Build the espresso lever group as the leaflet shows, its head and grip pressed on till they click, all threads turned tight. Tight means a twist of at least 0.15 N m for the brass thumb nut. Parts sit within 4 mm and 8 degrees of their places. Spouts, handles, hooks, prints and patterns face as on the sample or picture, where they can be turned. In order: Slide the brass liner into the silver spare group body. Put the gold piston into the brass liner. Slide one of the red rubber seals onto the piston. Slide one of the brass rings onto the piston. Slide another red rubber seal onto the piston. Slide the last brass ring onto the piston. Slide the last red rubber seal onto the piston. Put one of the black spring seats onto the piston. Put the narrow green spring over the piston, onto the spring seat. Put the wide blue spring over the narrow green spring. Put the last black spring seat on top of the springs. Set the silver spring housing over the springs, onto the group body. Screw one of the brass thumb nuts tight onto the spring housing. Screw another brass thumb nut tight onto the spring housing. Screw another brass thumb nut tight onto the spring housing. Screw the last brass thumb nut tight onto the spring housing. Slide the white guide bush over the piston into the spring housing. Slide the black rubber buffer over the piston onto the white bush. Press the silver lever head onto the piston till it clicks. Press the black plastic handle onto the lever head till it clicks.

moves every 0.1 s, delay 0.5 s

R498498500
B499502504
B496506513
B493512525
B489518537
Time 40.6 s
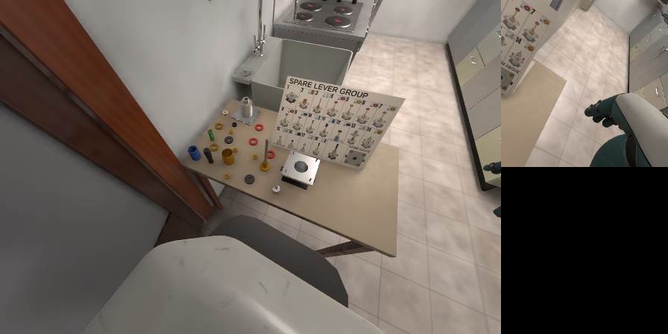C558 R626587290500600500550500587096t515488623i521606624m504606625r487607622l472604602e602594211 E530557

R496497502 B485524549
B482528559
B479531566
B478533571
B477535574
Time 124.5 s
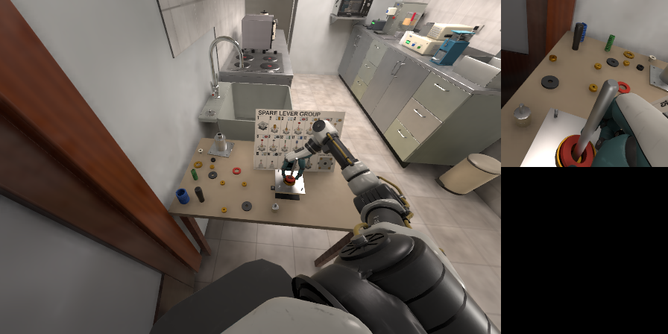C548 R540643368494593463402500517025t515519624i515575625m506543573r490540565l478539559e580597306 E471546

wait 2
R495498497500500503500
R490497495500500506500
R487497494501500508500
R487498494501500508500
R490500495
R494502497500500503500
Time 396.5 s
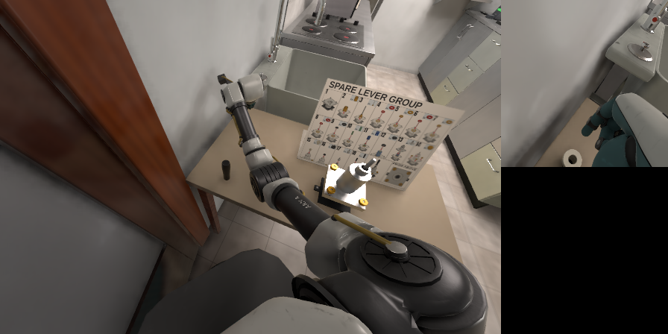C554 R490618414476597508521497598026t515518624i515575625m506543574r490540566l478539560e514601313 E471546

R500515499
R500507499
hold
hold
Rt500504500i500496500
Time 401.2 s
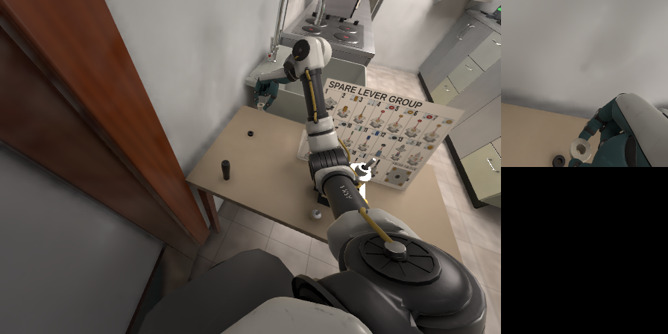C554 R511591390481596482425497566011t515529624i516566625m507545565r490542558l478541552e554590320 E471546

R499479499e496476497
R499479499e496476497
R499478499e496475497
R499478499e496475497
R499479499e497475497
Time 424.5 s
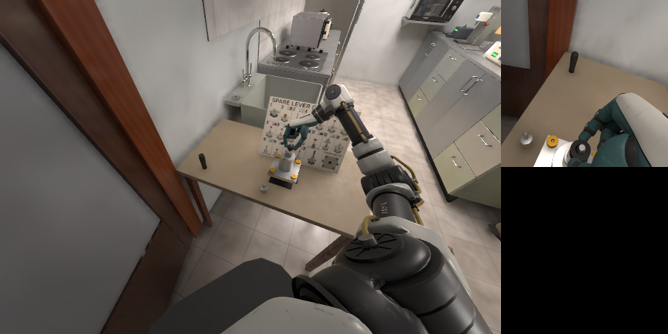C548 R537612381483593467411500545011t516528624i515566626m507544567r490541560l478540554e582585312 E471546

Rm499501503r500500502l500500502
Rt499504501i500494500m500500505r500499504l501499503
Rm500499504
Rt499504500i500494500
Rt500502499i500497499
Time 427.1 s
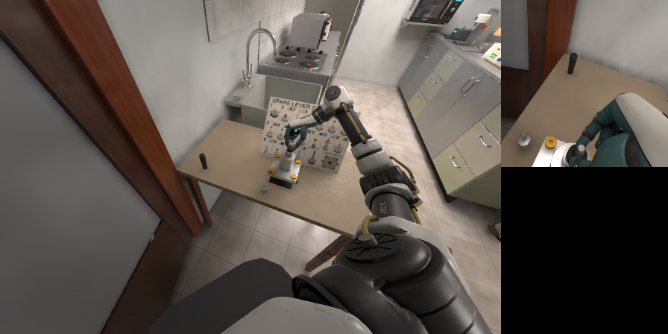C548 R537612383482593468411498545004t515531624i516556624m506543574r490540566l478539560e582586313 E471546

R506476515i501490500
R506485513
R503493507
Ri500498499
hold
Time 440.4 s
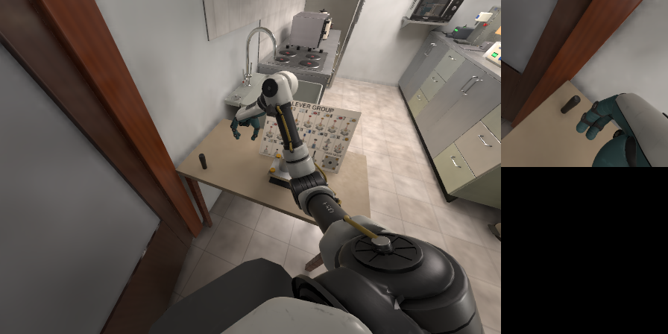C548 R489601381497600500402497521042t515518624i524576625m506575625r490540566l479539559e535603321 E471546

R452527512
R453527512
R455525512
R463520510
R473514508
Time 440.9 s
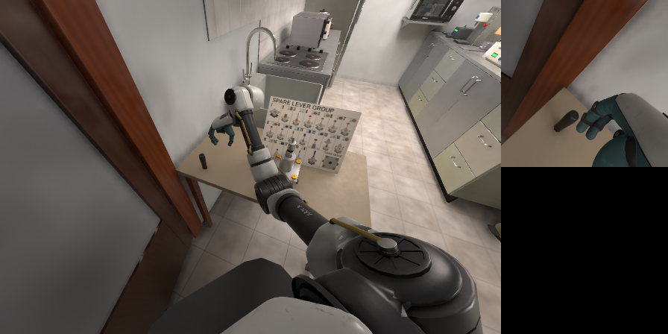C548 R465615387497600500402497521042t515518624i524576625m506575625r490540566l479539559e511602318 E471546

R486507505
hold
hold
hold
hold
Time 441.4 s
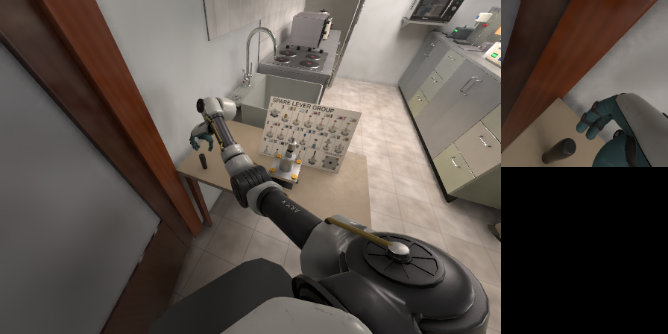C548 R442628393498600499402498520042t515518624i524576625m506575625r490540566l479539559e495592318 E471546

R501509498
R502518497
R502524497
R501521498
R500520498
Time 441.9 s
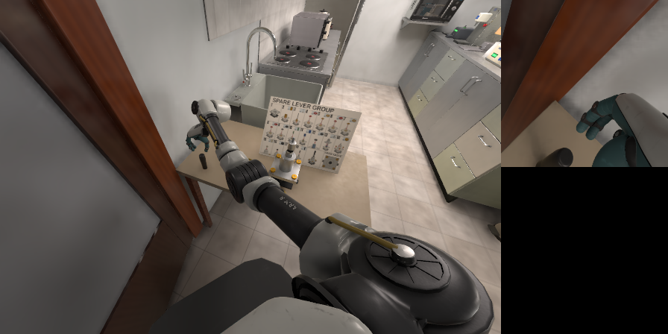C548 R439630395497600500402497521042t515518624i524576625m506575625r490540566l479539559e493589319 E471546

R500518498
R500511499
R500503499
hold
hold
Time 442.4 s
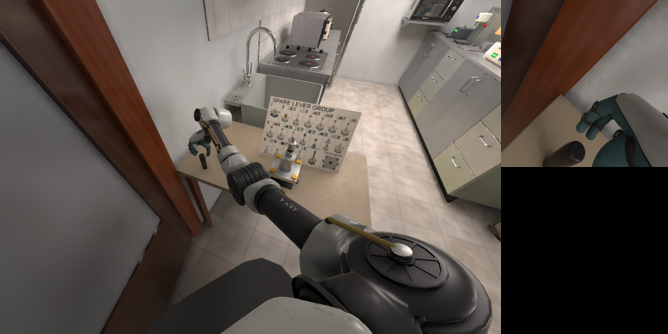C548 R439639394497600500402497521042t515518624i524576625m506575625r490540566l479539559e494591318 E471546

hold
hold
R499498497
hold
hold
hold
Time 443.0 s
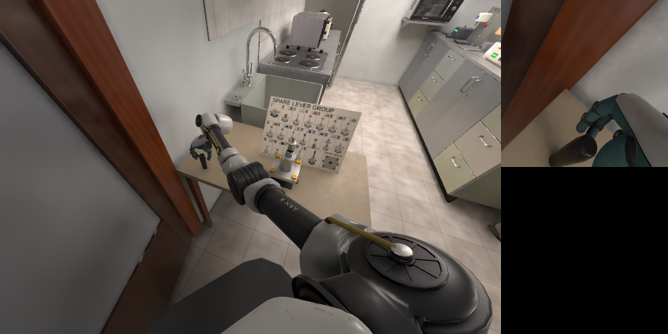C548 R439644395497600501402497521042t515518624i524576625m506575625r490540566l479539559e494591318 E471546

Rt500504500i500495500m500496500
hold
Rt500504500i500495500m500496500
Rt500504500i500495500m500496500
Ri500495500m500496500
Rt500503500i500495500m500496500
Rt500503500i500495500m500496500
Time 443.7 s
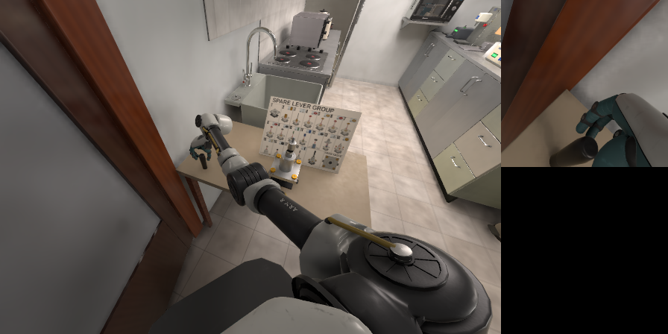C548 R439644394497600500402497521038t515520624i524573625m506573625r490540566l479539559e494591318 E471546

Rt500504500i500495500m500496500
Rt500499500i500494500m500501500
Rt500503499i499498499m500499499
Rt501512497i499495498m500495498r500500498l500500498
Rt502519495i498494497m500492497r500500497
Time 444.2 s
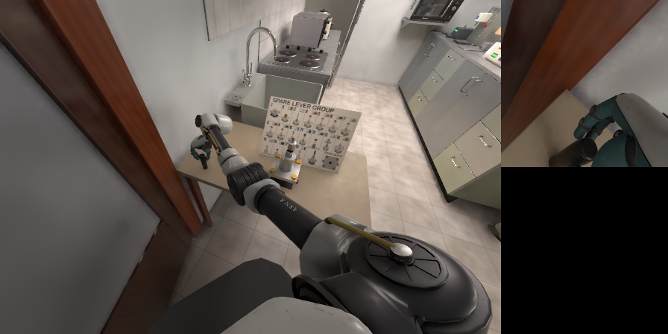C548 R439644394497600500402497521027t515525624i524565625m506567625r490540566l479539559e494591318 E471546

R500496499t501514497i499494498m500494498l501500497
R502487498t501515497i499493498m499493498r500500497
R506477498r500500497l501500498
R520470495r500500497l500500498
R535467493r500500497l500500498
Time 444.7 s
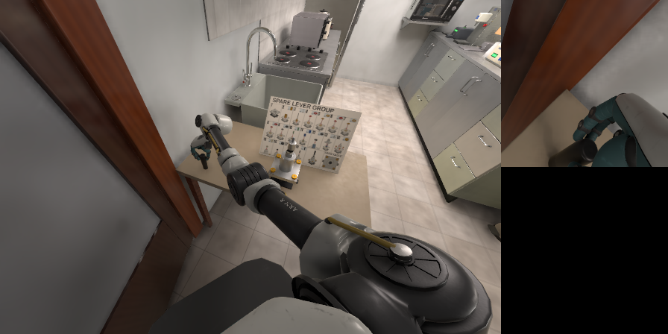C548 R439644394497600500402497521023t515526624i524562625m506566625r490540565l479539558e494591318 E471546

R545466492t501515495i498492497m500492497l500500498
R548466492t502518495i498491497m500491497r500501497l500501498
R549465492t502520494i498489497m500490496l500501498
R548465492t502521494
R547466492m500490496r499501499l500501499
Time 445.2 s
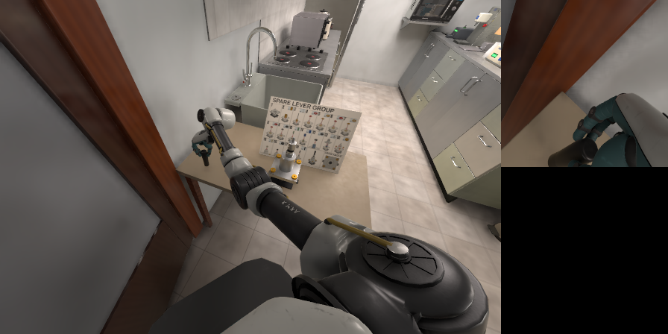C548 R444636394497600501402497521022t515527624i524563625m506566625r490540561l479540555e496594317 E471546

R548465492t502521493l500501499
R549466492
R549464492r500501499
R549465492
R548465492
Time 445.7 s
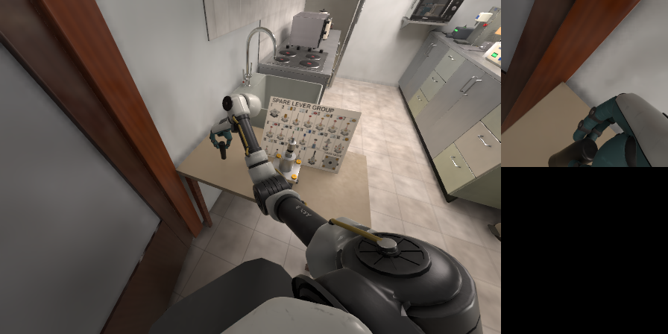C548 R468619390497600501402497521022t515527624i524562626m506565625r491541557l479541552e511603317 E471546

R548465492
R547465492
R548465491
R548465491
R547466492
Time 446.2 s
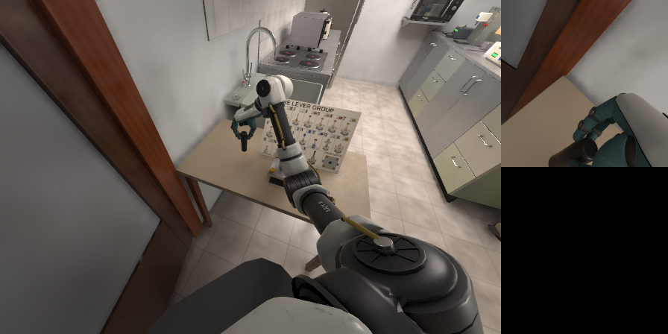C548 R492603387497600501402497521021t515527624i524562626m506565625r490542556l478542551e534602322 E471546

R547466492
R548468492
R546472492
R534488493
R519503496
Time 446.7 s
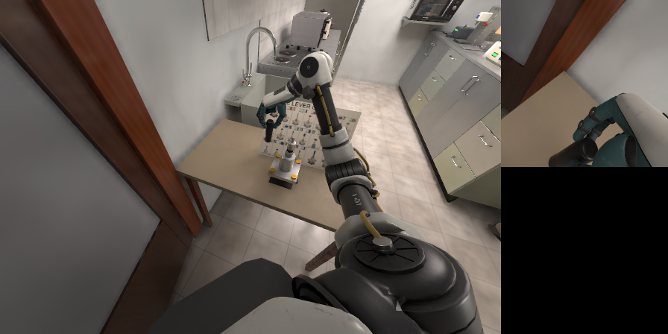C548 R515587383497600501402497521021t515527624i524562626m506565625r490542556l478542551e561590323 E471546

R507508498
hold
hold
hold
hold
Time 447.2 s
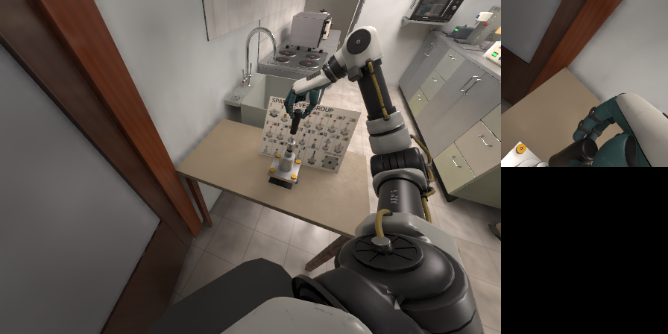C548 R536576380497600501402497521021t515527624i524562626m506565625r490542556l478542551e582574317 E471546

R500503498502500502500t503531488i498484493m499484493r500501500
R499508497503500503500t504537484i497480492m499481491
R499511497t504539482i496479491m499479490
R499511498501500501500i496480492
R499512499t505539482
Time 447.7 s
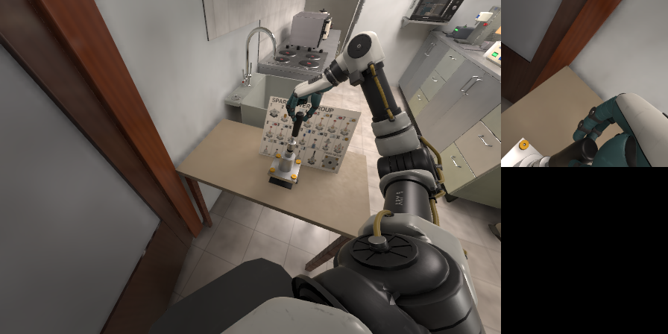C548 R537578380497600500402497521021t515527624i524562626m506565625r490542556l478542551e586572314 E471546

R499510499
R499506499
hold
hold
hold
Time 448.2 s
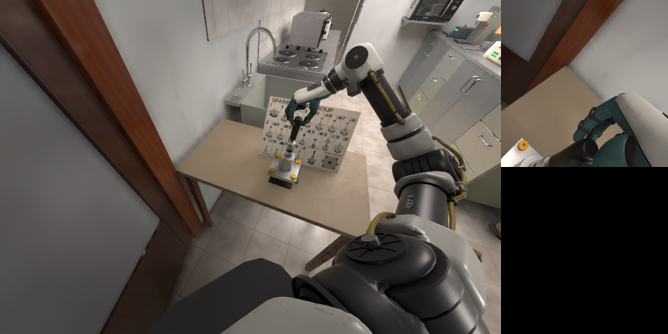C548 R537584380494600503402494521020t514528624i524561625m506565625r490543556l478542551e591569310 E471546

hold
hold
R498498500
hold
R499498499500500501500
R499498499
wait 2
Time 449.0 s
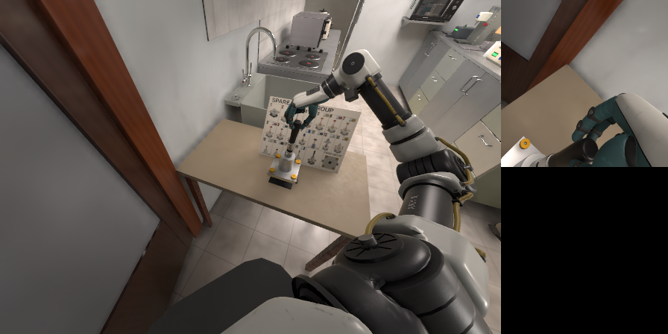C548 R537586380494600503402494521020t515528624i525561625m506565625r490543556l478542551e593568308 E471546

hold
R499505499
R499511499
R499515499
R499520500
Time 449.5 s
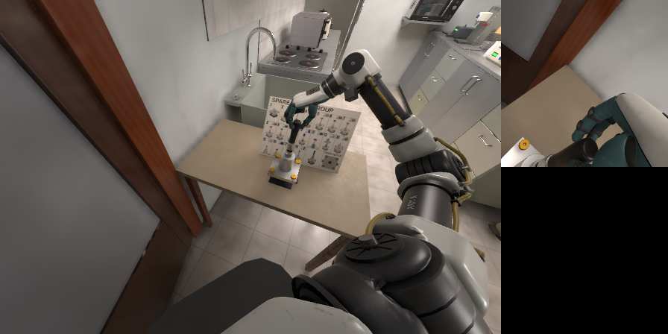C548 R537586380494600503402493521020t515528624i525561625m506565625r490543556l478542551e592569308 E471546

R499520502
hold
hold
R499512503i495480492m500480492
R499505503
R499500503
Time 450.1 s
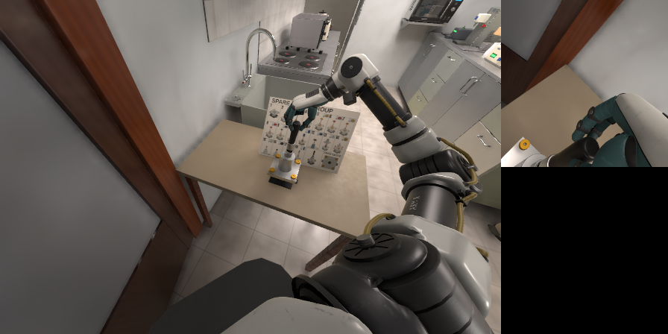C548 R537588381493600505402493521019t514529623i525561625m506565624r490543556l478542551e594568308 E471546

R499495502
R499495500
hold
hold
R499497498t504530488i497483493m499484493
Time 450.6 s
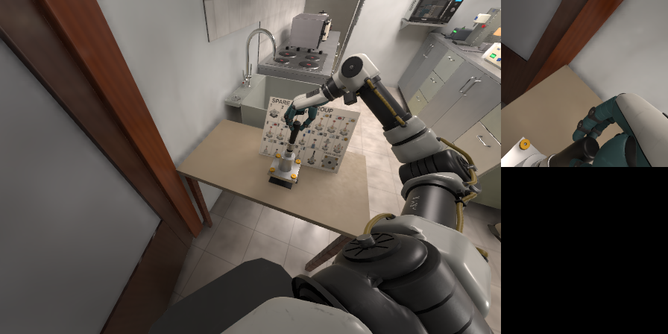C548 R537587381493600504402493521020t514529623i524562625m507566625r490543556l478542551e594568309 E471546

R499498498t501511497i499494498m499494498
Rt500499500i500501500m500501500
R499495498t500497500i500503500m500503500
R499483499t500496500i500505500m501505500
R498469497t501485500i500519499m500517499r500499502l500499501
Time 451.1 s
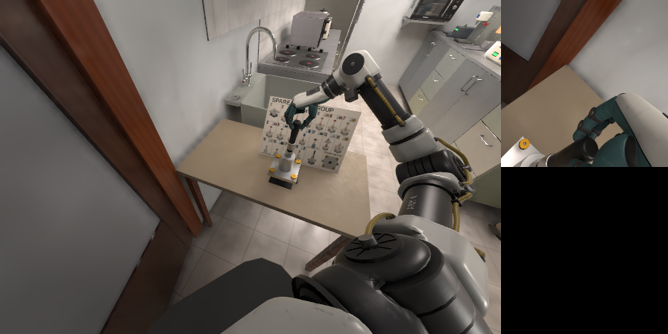C548 R537587380494600503402493521020t515529623i524562626m507566625r490543556l478542551e592569308 E471546

R494458487t501480500i500523499m500519499r500498506l500498505
R490454476t500485501i500517500m499514500r500499504l500499504
R487454466t500493500r500499503l500499503
R485455461r500500502l500500502
R484456460
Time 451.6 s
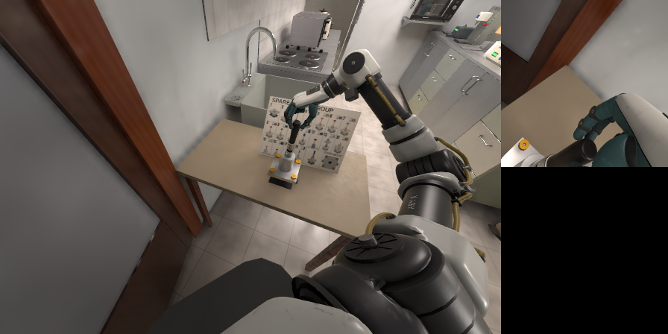C548 R537585380493600503402493521027t514525624i524565626m507569625r490543556l478542551e592569309 E471546

R483458461500500500500r500500502l501500502
R485465468r500500502
R489474477r500500502l500500502
R494485488r500500502l500500502
R497494495
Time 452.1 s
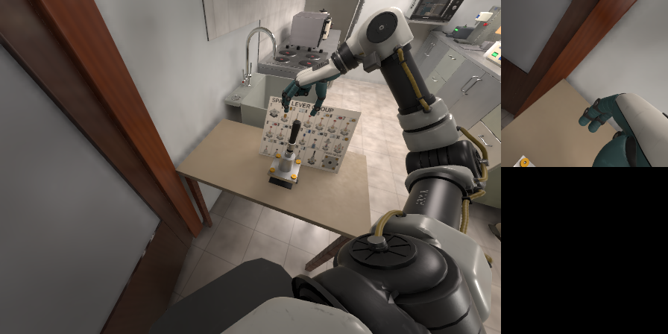C548 R532564369494600503402493521065t515507624i524587626m506587625r490541562l478540556e594561308 E471546

Rr500499501
hold
hold
hold
hold
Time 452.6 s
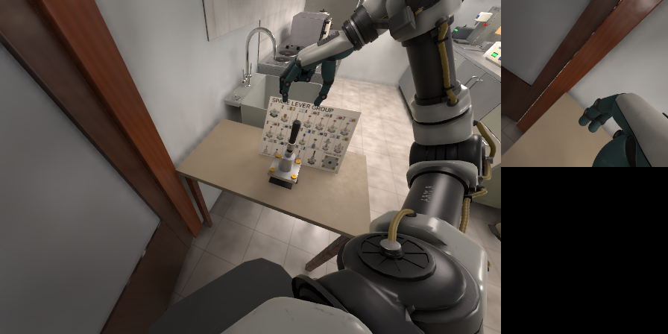C548 R527549355494600504402493521065t515507624i524587626m506587625r490541565l478540559e592559311 E471546

hold
hold
hold
hold
hold
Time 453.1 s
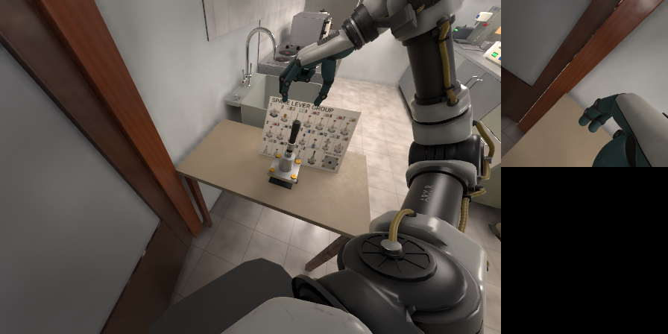C548 R526549355494600503402493521065t515507624i524587626m506587625r490540566l478540560e592559311 E471546

hold
hold
hold
hold
hold
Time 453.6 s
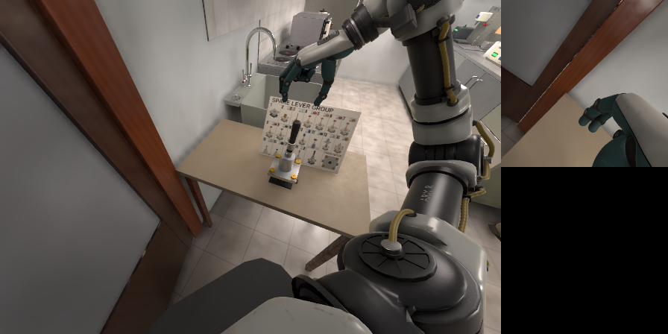C548 R526549355494600503402493521065t515507624i524587626m506587625r490540566l478540560e592559311 E471546

done
